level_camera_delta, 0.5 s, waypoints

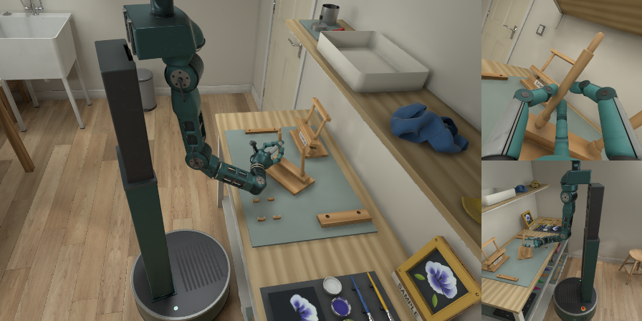R 226 877 1113, 67 -19 71, 72 -2 -69, 24, tips 0 -15 153, 20 11 152, -20 11 153. Base. Camera 1035, 4 66 75, 100 -6 0

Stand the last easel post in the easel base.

R503514502500500500485t500522488i496498499m508496497 B500500500
